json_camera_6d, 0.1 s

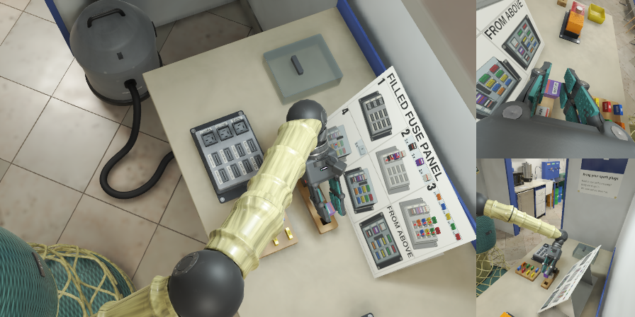R 216 117 1219, 29 88 38, -92 37 -16, 27. Camera 1297, 2 -34 -94
{"arm": {"position": [0.216, 0.117, 1.219], "rotation": [0.276, 0.300, -0.913, -0.917, 0.369, -0.155], "gripper": 0.027}}

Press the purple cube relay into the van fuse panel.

{"arm": {"position": [0.194, 0.093, 1.211], "rotation": [0.330, 0.267, -0.905, -0.872, 0.454, -0.184], "gripper": 0.001}}
